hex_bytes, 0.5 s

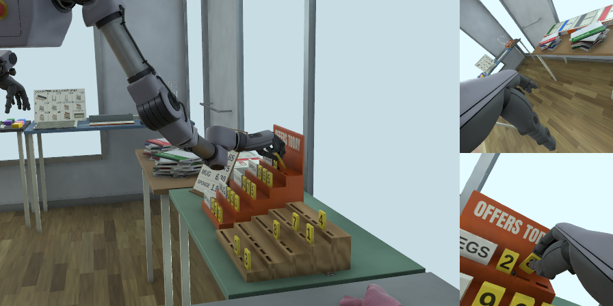R 150 333 1657, 61 74 30, 75 -65 8, 0, tips 15 39 123, 21 55 125, 5 54 124, -12 42 56, -28 40 50. L -837 201 2017, 0 100 0, -24 0 -97, 96, tips 15 12 123, 26 -105 124, 5 -106 125, -16 -106 122, -40 -102 103. Base. Camera 547, 0 19 98, 100 2 0

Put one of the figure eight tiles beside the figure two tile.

7B17647F092C8627A9FF5800800800800800800800800800800800800800800800800800800800800800000800800800800800800800800800800800800800800800800800800
